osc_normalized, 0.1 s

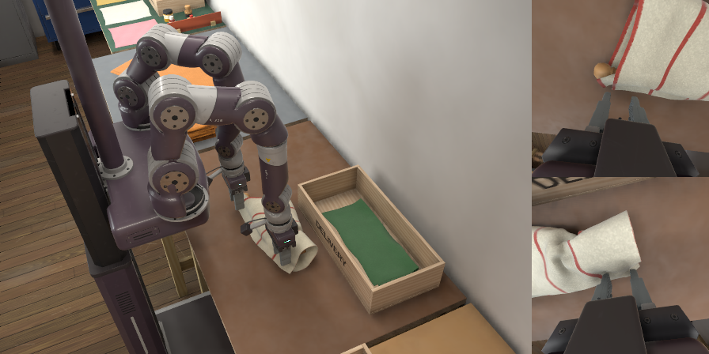R 289 -231 850, 2 0 -100, 0 -100 0, 35. L 250 20 854, 0 0 -100, -1 -100 0, 35. Base. Camera -31 -1057 1923, 25 71 -66, 92 -38 -6

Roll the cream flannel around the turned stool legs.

[0.000, 0.000, 0.000, 0.000, 0.000, 0.000, 0.25, 0.000, 0.000, 0.000, 0.000, 0.000, 0.000, 0.26, 0.000, 0.000, 0.000]
